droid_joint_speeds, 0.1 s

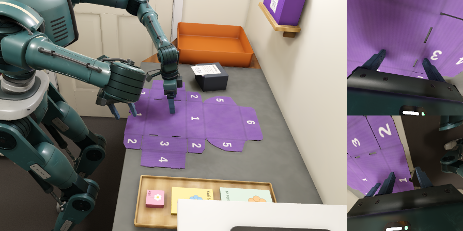R joints 83 22 -119 129 45 -77 35, 314 -58 41, 33 4 -94, -94 11 -33, 56. L joints 77 20 -104 86 70 -68 67, 492 59 16, 15 -1 -99, 9 100 0, 100. Torso joints 395. Base. Camera 399 -955 738, 8 79 -61, 100 -5 7

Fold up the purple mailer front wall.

[-0.04, -0.05, -0.02, 0.09, -0.15, -0.15, 0.19, 0.49, 0.09, 0.02, -0.09, 0.13, 0.01, -0.01, 0.07, 0.09, -0.016, 0.000, 0.000, 0.00]
